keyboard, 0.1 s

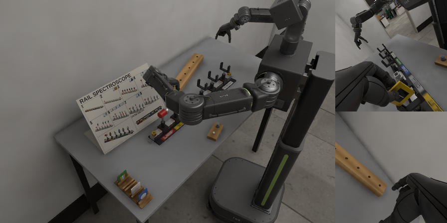R 336 903 1530, 0 100 0, -88 0 47, 52, tips 13 -4 105, 12 83 105, 6 36 62, -8 34 55, -18 33 50. L 31 918 1040, 14 99 -1, -69 10 -72, 0, tips 13 -33 104, 20 -45 105, 6 -45 105, -9 -35 47, -18 -35 43. Base. Camera 1113, 0 71 71, 100 1 0

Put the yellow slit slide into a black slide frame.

L> d1 f2 s1 j1
